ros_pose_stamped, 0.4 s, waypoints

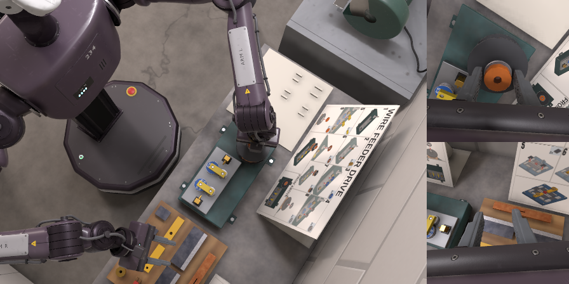R 542 -250 219, 68 25 -69, 35 -94 0, 40. L 561 139 130, -1 0 -100, 91 42 -1, 45. Base. Camera 633 -167 1401, -13 18 -97, 82 57 0
right_pose: {position: {x: 0.5420, y: -0.2497, z: 0.2192}, orientation: {x: -0.904, y: -0.161, z: -0.389, w: 0.070}}
right_gripper: {position: 0.0404}
left_pose: {position: {x: 0.5613, y: 0.1394, z: 0.1299}, orientation: {x: -0.537, y: -0.844, z: 0.001, w: 0.005}}
left_gripper: {position: 0.0453}
base: {forward: 0.0000, left: 0.0000, turn_left: 0.000}

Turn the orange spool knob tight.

right_pose: {position: {x: 0.5418, y: -0.2496, z: 0.2191}, orientation: {x: -0.904, y: -0.162, z: -0.389, w: 0.069}}
left_pose: {position: {x: 0.5618, y: 0.1385, z: 0.1294}, orientation: {x: -0.539, y: -0.842, z: 0.001, w: 0.005}}
left_gripper: {position: 0.0253}
base: {forward: -0.0002, left: 0.0001, turn_left: 0.000}
